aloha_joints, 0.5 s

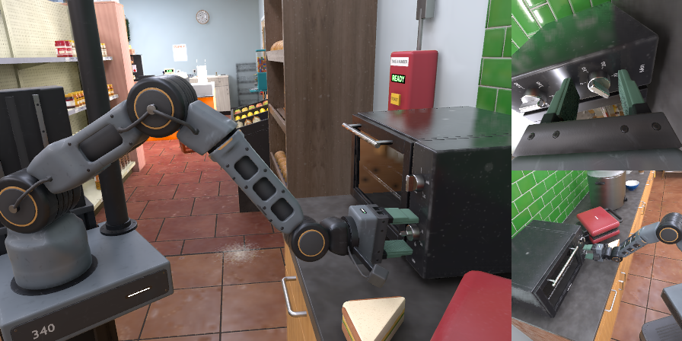R joints -46 52 90 161 51 106, 502 527 997, 49 87 -6, -10 -1 -99, 56. Torso joints 526. Camera 852 -64 1326, -77 56 -29, 60 80 -5
[-0.804, 0.913, 1.571, 2.813, 0.885, 1.855, 0.60, 0.526]

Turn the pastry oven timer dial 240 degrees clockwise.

[-0.774, 0.740, 1.897, 2.804, 1.028, 1.818, 1.00, 0.525]
